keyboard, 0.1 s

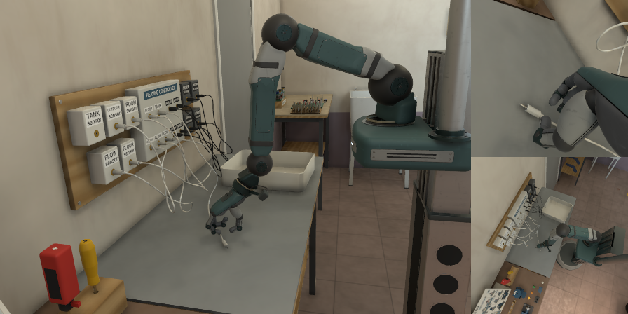R -59 534 1004, 0 100 4, -99 1 -14, 12, tips 17 28 107, 17 66 108, 6 44 74. Base. Camera 566, -2 28 96, 100 5 0

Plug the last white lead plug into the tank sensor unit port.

> a1 f8 s1
